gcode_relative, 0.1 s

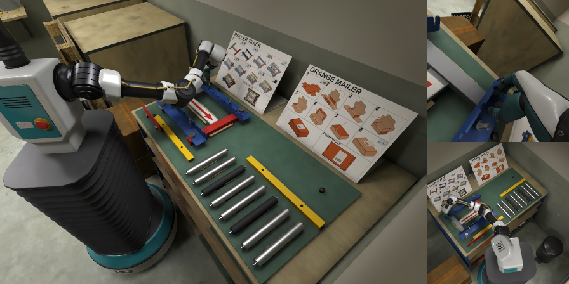R 481 -545 64, 0 0 -100, 73 68 0, 26, tips 18 24 125, 24 65 125, 6 65 126, -10 41 63, -21 40 57. Base. Camera -639 -605 757, 69 3 -73, -3 -100 -6

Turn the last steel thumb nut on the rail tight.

G91 G1 X-4.3 Y-3.8 Z-0.5 A0.0 B0.0 C0.0 S17.9
